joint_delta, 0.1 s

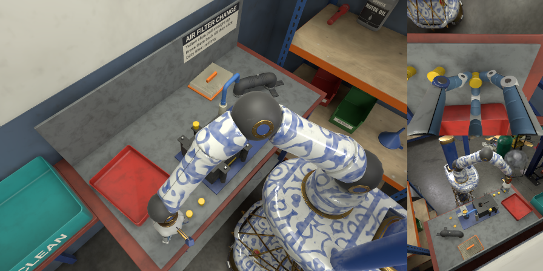R joints -34 52 26 97 -35 40 19, 361 388 851, 2 -2 -100, 49 87 0, 15, tips 0 -15 146, 14 9 146, -13 9 146. Torso joints 588. Base. Camera 160 459 1725, 36 -39 -85, -73 -69 1

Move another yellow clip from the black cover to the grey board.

R500502499499499499500502t500498500i501500500m499500500 B500500500
